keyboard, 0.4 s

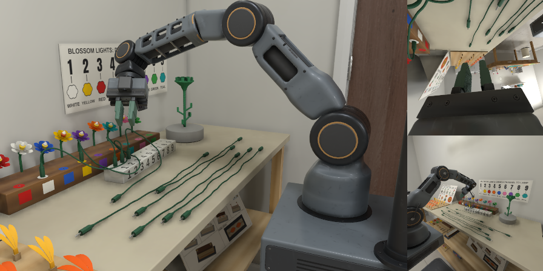R -193 184 860, 0 76 -65, 100 0 0, 20. Base. Camera 366, 0 25 97, 100 0 0

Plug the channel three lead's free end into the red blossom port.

> d2 f89 s15 k13 e14 j2
